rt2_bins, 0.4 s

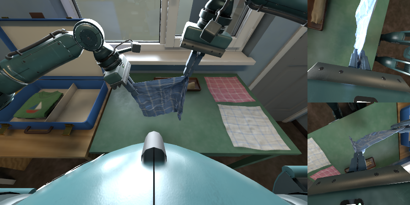R 411 -111 1061, 0 18 -98, 17 97 18, 2. L 407 73 977, 0 -41 -91, -100 -1 0, 8. Base. Head 0 50. Camera 106 0 1267, 65 0 -76, 0 -100 0

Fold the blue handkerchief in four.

0 114 130 119 122 129 128 255 120 143 153 180 129 129 243 128 128 128 128 128
